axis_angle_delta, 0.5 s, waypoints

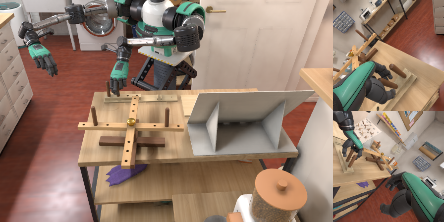R 632 -141 154, 6 34 -94, 17 93 34, 44, tips 15 17 125, 24 77 125, 6 77 125, -10 40 66, -21 39 59. L 444 79 60, -1 0 -100, -91 -42 0, 26, tips 15 -26 124, 24 -68 125, 6 -67 126, -10 -41 66, -21 -39 60. Base. Camera 1160 911 757, -64 -48 -61, -62 79 3

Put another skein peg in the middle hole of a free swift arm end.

right position: 0.0 0.0 0.0; gripper: 4.4; thumb: 0.0 0.0 0.0; index: 0.0 0.0 0.0; middle: 0.0 0.0 0.0; ring: 0.0 0.0 0.0; little: 0.0 0.0 0.0
left position: 0.0 0.0 0.0; gripper: 1.3; thumb: 0.0 -0.7 0.0; index: 0.0 0.7 -0.1; middle: 0.0 0.7 0.0; ring: 0.0 0.1 0.0; little: 0.0 0.1 0.0
